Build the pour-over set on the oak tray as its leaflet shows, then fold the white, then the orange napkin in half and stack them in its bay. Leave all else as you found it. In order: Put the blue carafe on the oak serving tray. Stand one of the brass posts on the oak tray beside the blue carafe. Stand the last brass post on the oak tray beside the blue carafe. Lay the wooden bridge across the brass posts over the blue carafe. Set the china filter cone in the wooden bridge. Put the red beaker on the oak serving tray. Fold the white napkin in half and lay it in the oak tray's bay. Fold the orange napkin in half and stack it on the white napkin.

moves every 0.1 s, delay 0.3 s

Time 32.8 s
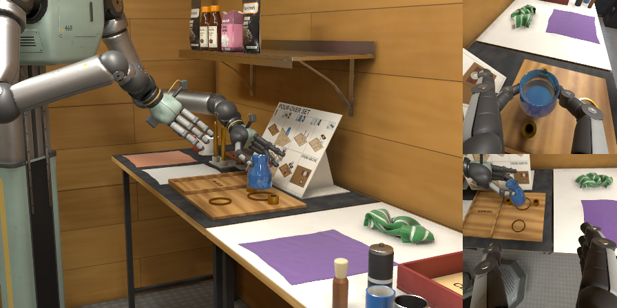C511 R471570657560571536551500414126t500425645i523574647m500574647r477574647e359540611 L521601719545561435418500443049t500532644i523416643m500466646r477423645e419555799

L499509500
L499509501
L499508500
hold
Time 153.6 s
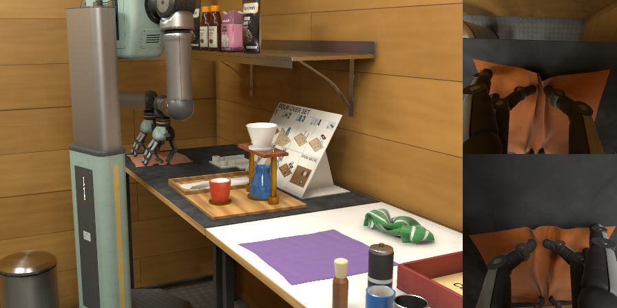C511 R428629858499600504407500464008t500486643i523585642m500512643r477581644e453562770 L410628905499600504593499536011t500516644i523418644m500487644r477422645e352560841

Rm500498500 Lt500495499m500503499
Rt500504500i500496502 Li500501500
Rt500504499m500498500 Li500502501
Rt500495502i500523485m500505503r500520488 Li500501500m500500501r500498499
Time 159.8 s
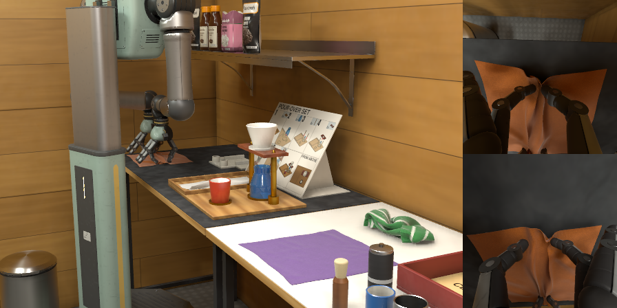C511 R426629857499600504407501463037t500472645i523602630m500526646r477600632e454562770 L409628905499600504593499536007t500511644i523399630m500486646r477403634e352560841

R499502500t500508500m500493501
R499502500500500501500t500511500m500490501
Rt500502500m500498500
Rt500503499i500499500m500493498r500498502
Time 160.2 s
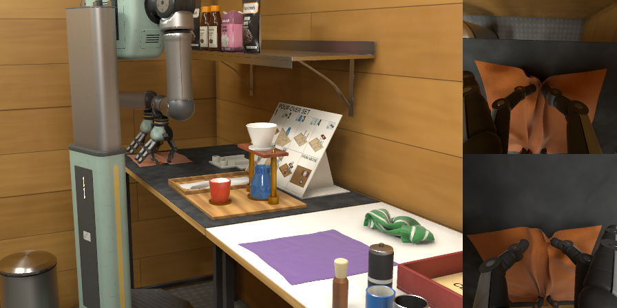C511 R426629857499600504407501463035t500473645i523602630m500525646r477603629e454562770 L409628905499600504593499536007t500511644i523399630m500486646r477403634e352560841

Rt500506498i500496503m500488496r500494505
Ri500493506m500488497
Ri500494505r500494505
Ri500495503r500494505
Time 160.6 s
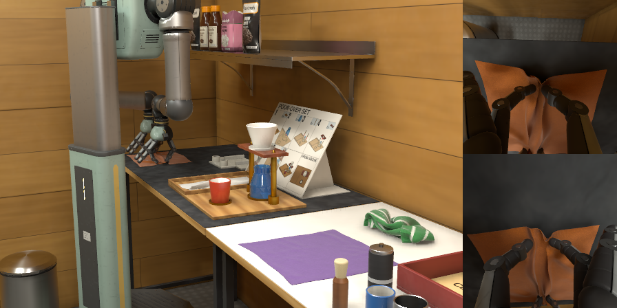C511 R426629857498600504407500463024t500480644i523600632m500521646r477602630e453562769 L409628905499600504593499536007t500511644i523399630m500486646r477403634e352560841

Rt500504500i500496503m500497500r500494505
R499501499m500497500r500493505
Rt500504500i500495503r500494504
Rt500504499i500498501m500497499
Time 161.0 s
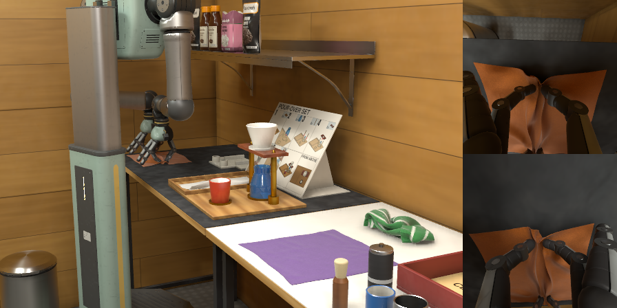C511 R426629857499600504407500463011t500483643i523591639m500512644r477595636e453562770 L410628905499600504593499536007t500511644i523399630m500486646r477403634e352560841

Rt500505499m500497499r500496502
Ri500498501r500496502
Ri500496502m500497500r500496502
Rt500503499r500495502
Rt500503499i500496502r500495502
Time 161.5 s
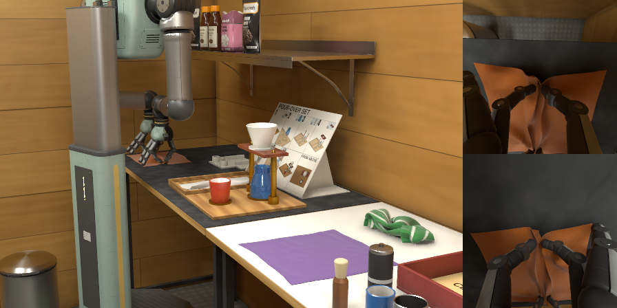C511 R427629857499600504407500463006t500486643i523588640m500509643r477587641e454562770 L410628905499600504593499536007t500511644i523399630m500486646r477403634e352560841

Rt500503500i500497502m500499500r500496502
Rt500501501i500498501m500501501r500499500
Ri500501499r500503499
Rt500504499i500505497m500496499r500507496 L499501499t500498499m500504499
R499499499t500511495m500486493 L499499499t500491496i500502502m500514494r500498498
R499498499t500518491i500501499m500476486r500502499 L499498499t500484492i500505504m500524488r500501501
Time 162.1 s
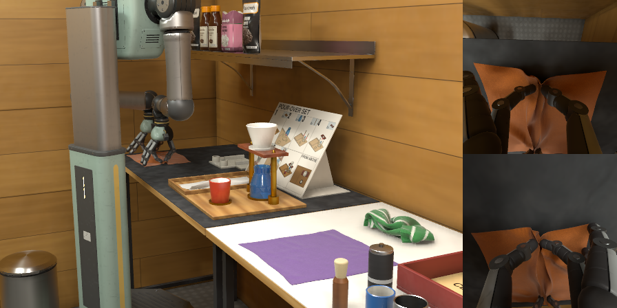C511 R427629857499600504407500463003t500488643i523582644m500508644r477580644e453562770 L409628905499600504593499536007t500511644i523399630m500486646r477403634e352560841

Rt500518491i500497501m500476486r500496502 L499498499t500482491i500508506m500526486r500504503
R499498499i500496502r500494503 Li500507506r500504503
Ri500495503r500494503 Li500506505r500505503
Ri500495502r500496502 Lt500485492i500507504r500505503
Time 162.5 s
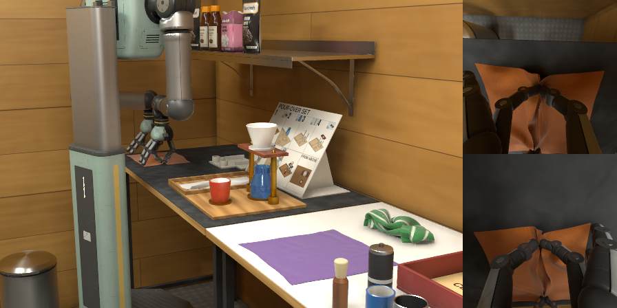C511 R426629857498600504407500463000t500489643i523586641m500507644r477586641e453562770 L409628905499600503593500537000t500507642i523400632m500494643r477404635e352560842

Ri500496502r500497502 L500499499r500505504
Ri500497501 Li500503502r500507504
Rr500498501 L499498499
Lr500503502
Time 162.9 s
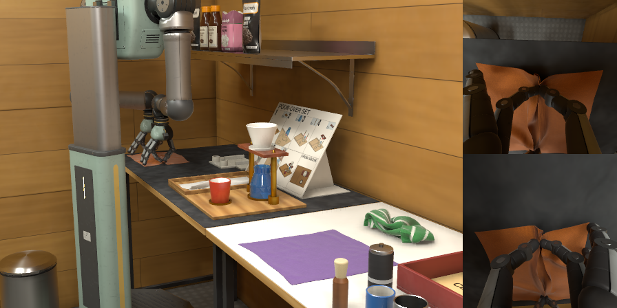C511 R426629857498600504407500463000t500490643i523581644m500507644r477580644e453562770 L409628905499600503593500537000t500506642i523408638m500494643r477410639e351560842

R500499499 L500499499r500503501
R500498499 L500498499r500503501
R499496499 L500496499r500502501
R499493498 L500493499r500503501
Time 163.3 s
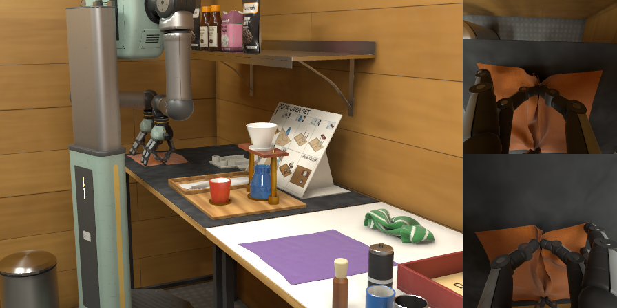C511 R426629857498600504407500463000t500490643i523578645m500507644r477578645e453562770 L409627905499600503593500537000t500506642i523414642m500494643r477416643e351560843

R500488498 L500488499r500503501
R500483499 L500483499t500505503i500491493m500493504r500490494
R499478499 L500477499t500501503i500484487m500497504r500477485
R500479499 L500478500t500500502m500499503
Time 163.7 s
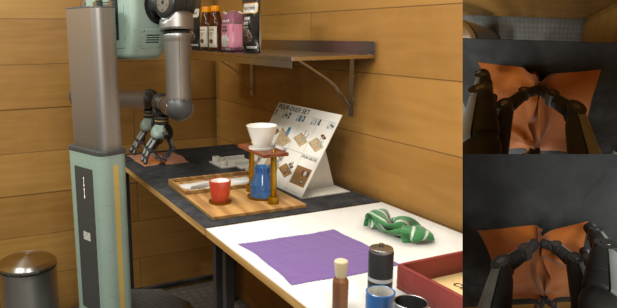C511 R426627857498600504407500463000t500490643i523578645m500507644r477577645e453562769 L409626905499600503593500537000t500506642i523414642m500494643r477418644e350560844

R500488499 L499488500t500498501m500502501
R500496499 Lt500498500m500505500
L500499498t500494497i500495495m500509496r500499499
Lt500486493i500498499m500520489r500503502
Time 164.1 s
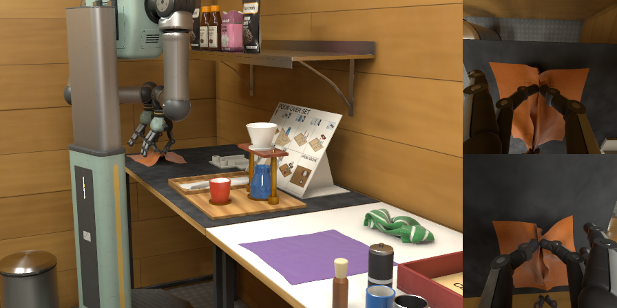C511 R426619857498600504407500463000t500490643i523578645m500507644r477577645e450562768 L409617905499600504593500537000t500508645i523405636m500491646r477402633e342558853

Lt500489495i500505504m500515493r500507506
Lt500494498i500507505m500508497r500506505
L499500498t500500499i500505504m500502498r500502502
L499501496t500511500i500497497m500491500r500498498
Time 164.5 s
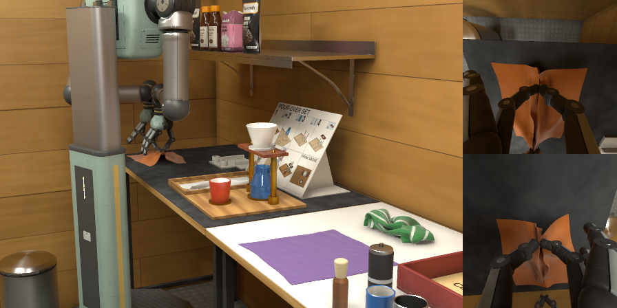C511 R426618857498600504407500463000t500490643i523578645m500507644r477577645e450562768 L409617905499600503593500537000t500506645i523402634m500494646r477399630e342558854

L499502496t500518500i500492493m500484500r500493494
L499503496t500518500i500491493m500484501
L499505496i500490492
L499505496
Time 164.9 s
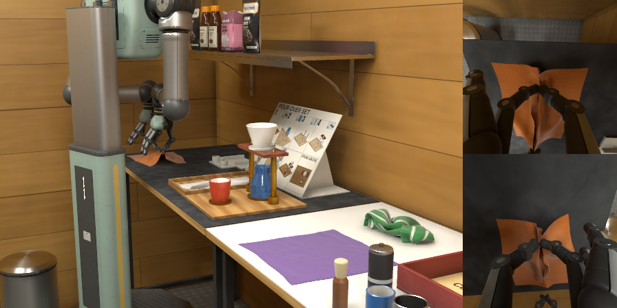C511 R426618857498600504407500463000t500490643i523578645m500507644r477577645e450562768 L409617905499600503593500537000t500508645i523406637m500492646r477404635e342558853

L499505496t500503500i500496497
L499506497t500501500
L500508498t500499500m500501500
L500508499t500499500
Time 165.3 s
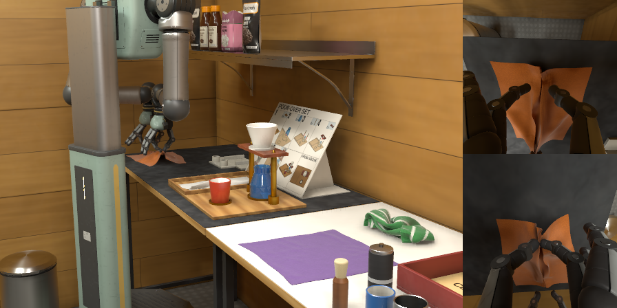C511 R426618857498600504407500463000t500490643i523578645m500507644r477577645e450562768 L409619903499600503593500537030t500525645i523398630m500477647r477398629e342558851

L500509499i500499499
L500509499
L500509499i500498498
L499509499
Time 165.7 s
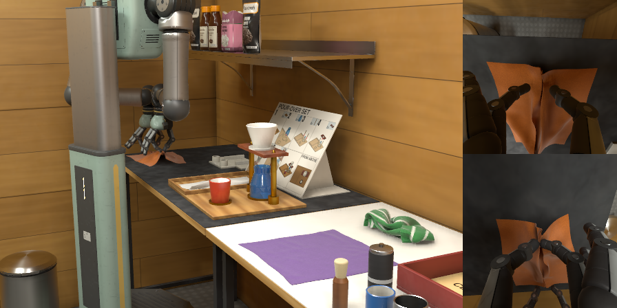C511 R426618857498600504407500463000t500490643i523578645m500507644r477577645e450562768 L409622903499600503593500537031t500525645i523399630m500477647r477397629e345559847

L499507498
L499505498
L500503499
hold
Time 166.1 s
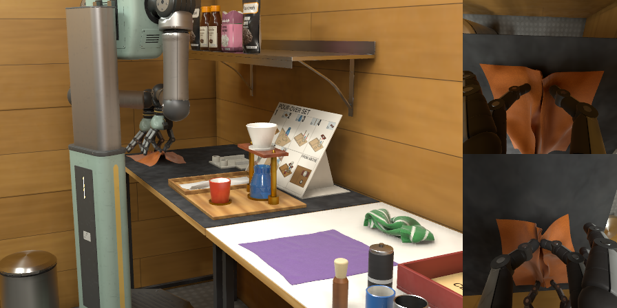C511 R426618857498600504407500463000t500490643i523578645m500507644r477577645e450562768 L409627903499600503593500537030t500525645i523399631m500477647r477397629e349560842

hold
hold
Lt500499500i500498498m500501500
L500501499t500496500m500505500
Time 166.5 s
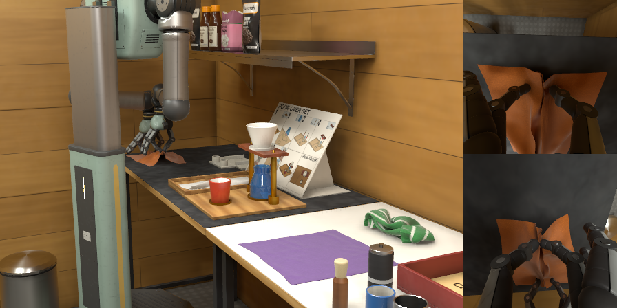C511 R426618857498600504407500463000t500490643i523578645m500507644r477577645e450562768 L409628903499600503593500536030t500525645i523399631m500477646r477397629e351560841

hold
Lt500495500
Lt500495500m500501500
Lt500495500
Lt500495500m500499500
Lt500498499i500498498m500506498r500501501
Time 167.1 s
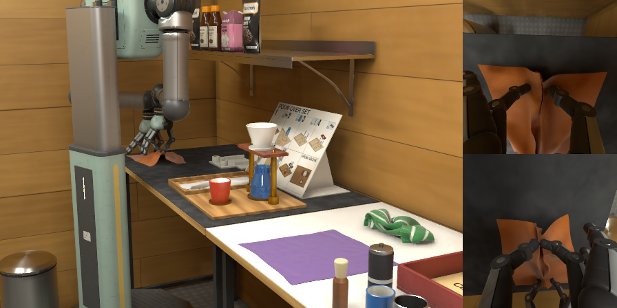C511 R426618857498600504407500463000t500490643i523578645m500507644r477577645e450562768 L408628903499600503593500537027t500522645i523400631m500478647r477397629e350560841

Lt500495498i500501501m500512497r500504503
L499501499t500495498i500505504r500508507
Li500507506m500508498
Lt500495499i500507506m500505499r500506505
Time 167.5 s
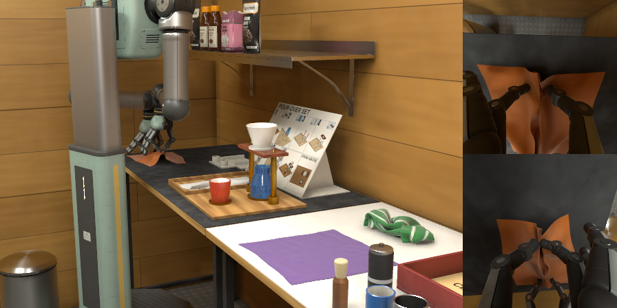C511 R426618857498600504407500463000t500490643i523578645m500507644r477577645e450562768 L409628903499600503593500537024t500519645i523400631m500477647r477397629e350560841

Lt500495499i500507505m500504499r500507505
Lr500506504
Lm500503500
Lt500497500r500504503
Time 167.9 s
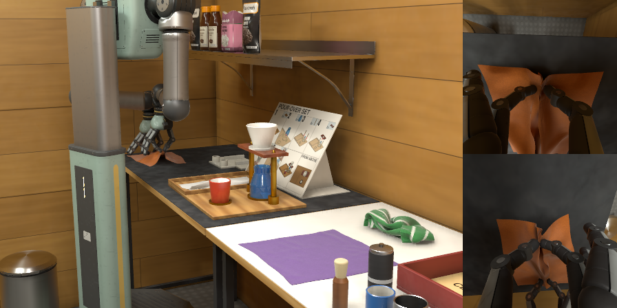C511 R426618857498600504407500463000t500490643i523578645m500507644r477577645e450562768 L409628903499600503593500537009t500515644i523406636m500488644r477405635e351560841

Lr500505503
Lt500497500m500503500
Lt500498500i500496497m500501500r500499499
Lt500499500i500494496m500499501r500498498
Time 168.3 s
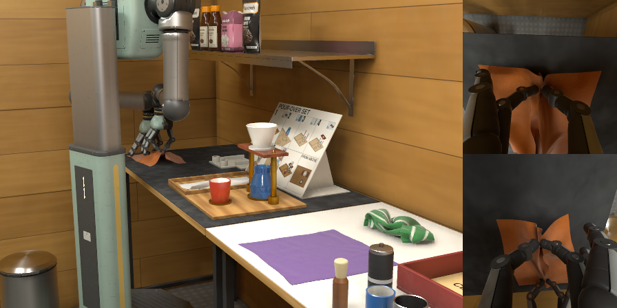C511 R426618857498600504407500463000t500490643i523578645m500507644r477577645e450562768 L409628903499600503593500537004t500512643i523414642m500491644r477411640e351560841

Li500492495r500497498
Lt500500501i500491493m500498501r500497498
Li500492494m500498501r500495496
Lm500498501r500494496
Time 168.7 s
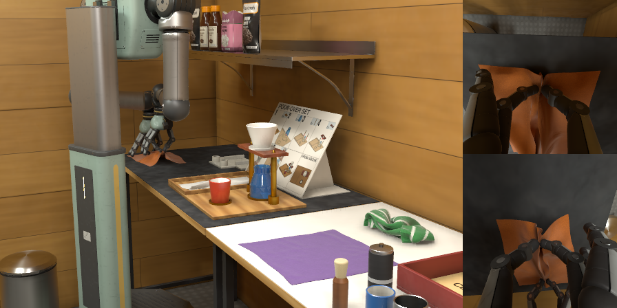C511 R426618857498600504407500463000t500490643i523578645m500507644r477577645e450562768 L409628903499600503593500537003t500512644i523414642m500491644r477413641e351560841

Li500498498r500493495
Li500499499r500494496
Li500498498r500495496
Lr500496497
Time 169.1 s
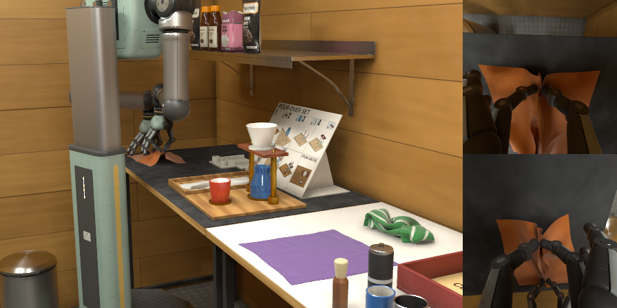C511 R426618857498600504407500463000t500490643i523578645m500507644r477577645e450562768 L409628903499600503593500537005t500511644i523404635m500489645r477409638e351560841

Li500497498
Li500498498r500498498
Lt500497499m500505498
L499500499t500490496i500501501m500515494r500503502
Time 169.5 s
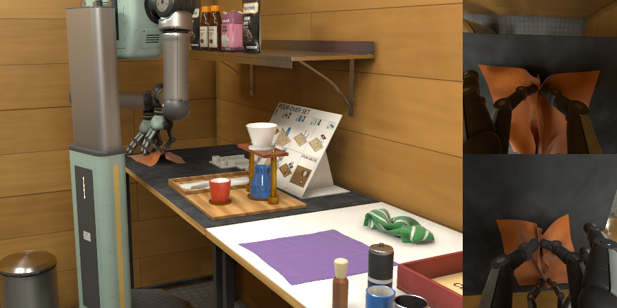C511 R426618857498600504407500463000t500490643i523578645m500507644r477577645e450562768 L409628903499600503593500537005t500511644i523403633m500489646r477402633e351560841

Lt500483492i500502502m500525487r500506504
L499499499t500481490i500503503m500526485r500506505
Li500505504r500507505
Li500506504r500507504
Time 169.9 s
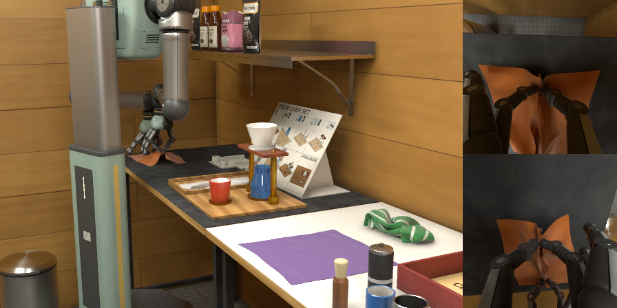C511 R426618857498600504407500463000t500490643i523578645m500507644r477577645e450562768 L409628903499600503593500537001t500510644i523403634m500492645r477401632e351560841

Li500504503r500507504
Li500503502r500507504
L500499499i500504502r500505503
Li500502501r500505503
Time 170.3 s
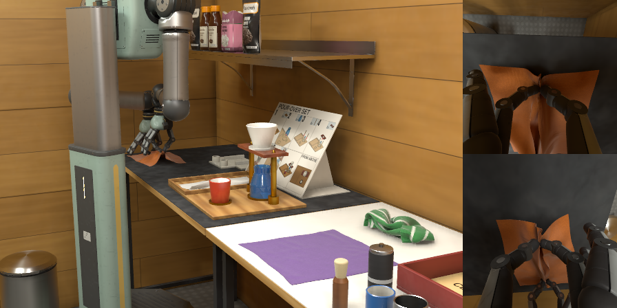C511 R426618857498600504407500463000t500490643i523578645m500507644r477577645e450562768 L409628903499600503593500537000t500509644i523408638m500492644r477409638e350560841

Li500502501r500505503
Li500504502r500505503
L500498499r500505503
L500496499i500504502
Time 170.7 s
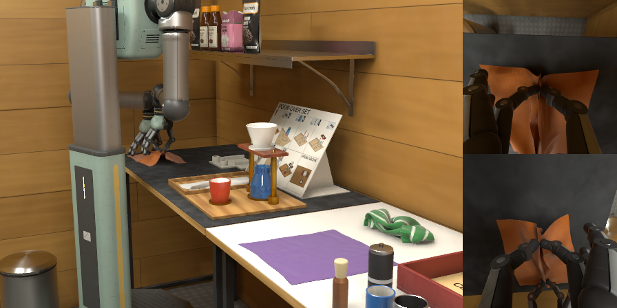C511 R426618857498600504407500463000t500490643i523578645m500507644r477577645e450562768 L409628903499600503593500537000t500509644i523413641m500492644r477416642e350560841

L500494499i500504502
L500491499i500504502
L500488499
L500486499i500503501
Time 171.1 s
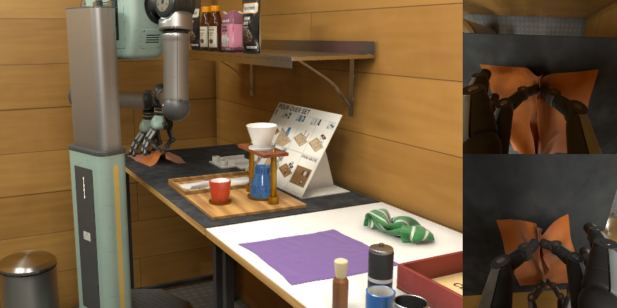C511 R426618857498600504407500463000t500490643i523578645m500507644r477577645e450562768 L409627903499600503593500537000t500509644i523416643m500492644r477421645e350560842

L499484499
L500482499i500502501
L500485499
hold
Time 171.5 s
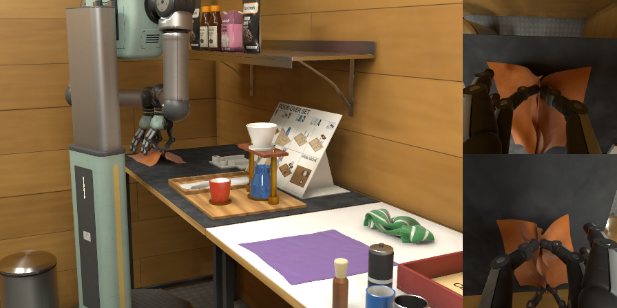C511 R426618857498600504407500463000t500490643i523578645m500507644r477577645e450562768 L409623903499600503593500537000t500509644i523420644m500492644r477422645e345559847

L500498499
hold
L500499499
R500494498501500500500 L500494500501500500500
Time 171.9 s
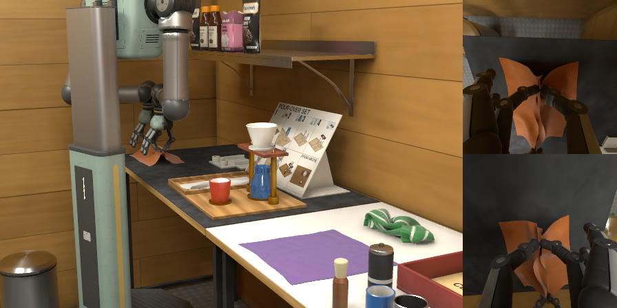C511 R426618857498600504407500463000t500490643i523578645m500507644r477577645e450562768 L408617903499600503593500537000t500509644i523422645m500492644r477422645e340558853

R500485498502500501500 L500485500503500501500
R500474497503500502500 L500474500504500502500
R500462497504500502500 L500463501506501503500
R499456494505502502500 L502457499507503503500
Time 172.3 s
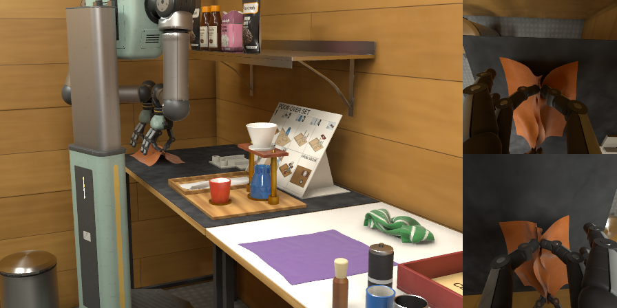C511 R426616857498600505407500463000t500490643i523578645m500507644r477577645e449562767 L409616903499600504593500537000t500509644i523422645m500492644r477422645e337557857

R497457488506507502500 L506457495507507503500
R493465481506513502500 L514465489506513502500
R489479475505520502500 L523479483505520501500
R487492473503522501500 L526491480504522501500
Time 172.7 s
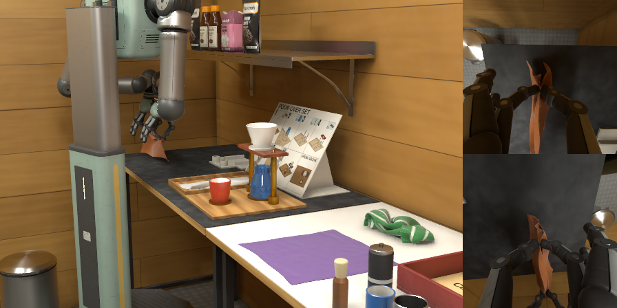C511 R426602856495599511407499464000t500490643i523578645m500507644r477577645e446562764 L409602904495599513594500535000t500509644i523422645m500492644r477422645e330550876

R488497477502519501500 L522496483503519501500
R492499486501512501500 L514498490502512500500
R495500494500506501500
L500499498
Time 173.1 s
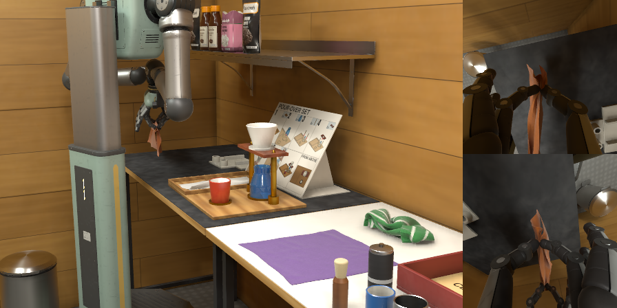C511 R422592847498598519401500490000t500490643i523578645m500507644r477577645e456561757 L417592898497597522600501510000t500509644i523422645m500492644r477422645e333547890

hold
hold
hold
R501499498 L501500499500501500500
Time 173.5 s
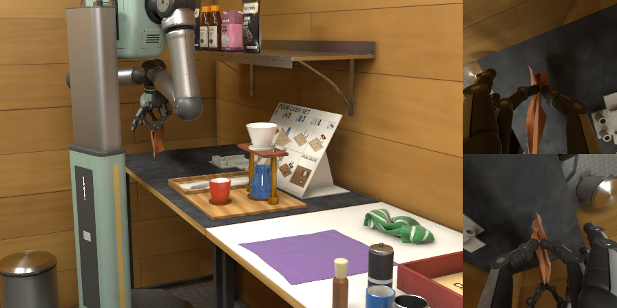C511 R420592844499598520400499501000t500490643i523578645m500507644r477577645e461561757 L421592896499597524600501499000t500509644i523422645m500492644r477422645e335547891

R501499498
hold
L500499500
hold
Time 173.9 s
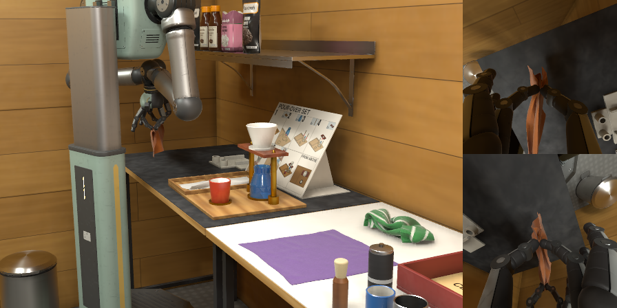C511 R420592844499598520400499501000t500490643i523578645m500507644r477577645e461561757 L421592895499597524600501499000t500509644i523422645m500492644r477422645e335547891

hold
hold
hold
hold
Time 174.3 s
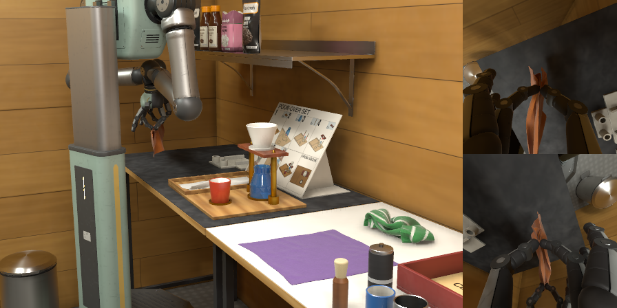C511 R420592844499598520400499501000t500490643i523578645m500507644r477577645e461561756 L421592896499597524600501499000t500509644i523422645m500492644r477422645e335547891

hold
hold
hold
hold
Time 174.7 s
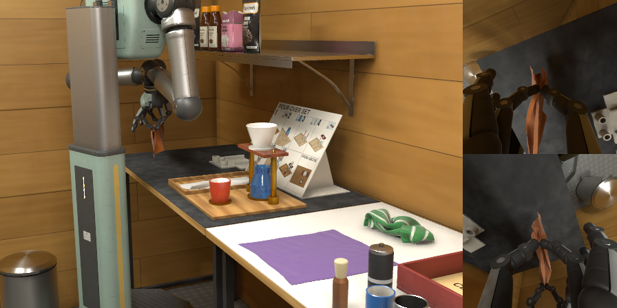C511 R420592844499598520400499501000t500490643i523578645m500507644r477577645e461561756 L421592896499597524600501499000t500509644i523422645m500492644r477422645e335547891

B500500499
B499498495
B497496486
B494493476
B492490467
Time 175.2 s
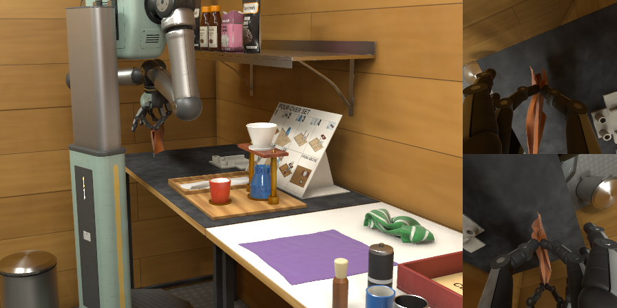C511 R420592844499598520400499501000t500490643i523578645m500507644r477577645e461561756 L421592896499597524600501498000t500509644i523422645m500492644r477422645e335547891

B490487459
B488485450
B487484443
B485482436
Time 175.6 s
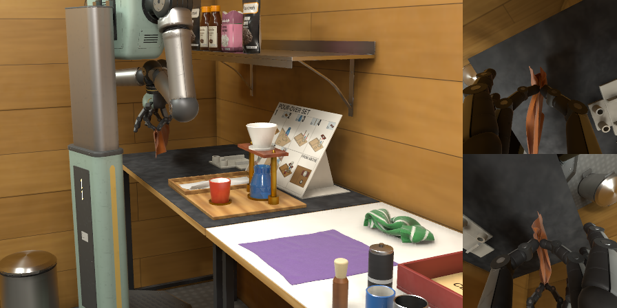C511 R424592838501598520400499509000t500490643i523578645m500507644r477577645e459561749 L429592889501597524600501490000t500509644i523422645m500492644r477422645e342547891

B484480431
B482479426
B482478424
B481477420
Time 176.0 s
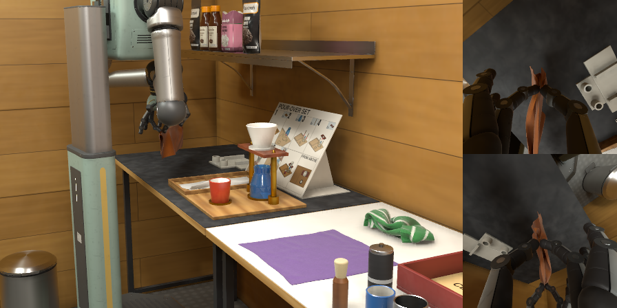C511 R431592823504598520404499527000t500490643i523578645m500507644r477577645e450561730 L445592873505597523596501473000t500509644i523422645m500492644r477422645e358547890

B480477419
B480478420
B481478421
B481478422
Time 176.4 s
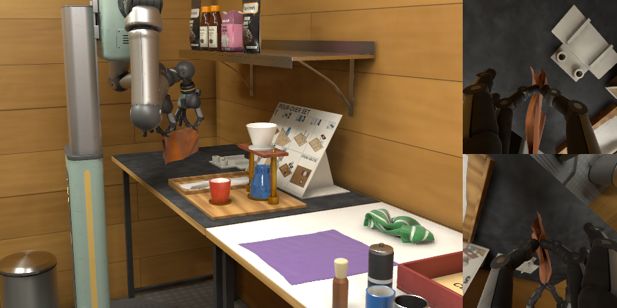C511 R436592801509598518413499549000t500490643i523578645m500507644r477577645e433561707 L462592846511597521587501451000t500509644i523422645m500492644r477422645e381547884

R499500499 B482479427
B484480431
B485481434
B486483441
